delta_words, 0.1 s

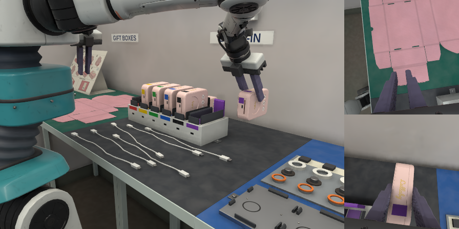R 276 192 891, 42 82 39, 67 0 -74, 42. L -368 135 1124, -18 95 25, 74 -4 68, 19. Base. Camera 349, 0 28 96, 100 0 0

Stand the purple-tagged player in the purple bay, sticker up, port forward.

R left 45 up 30 away 4 tipaway 0 close 8 L right 0 tipaway 0 B500500500
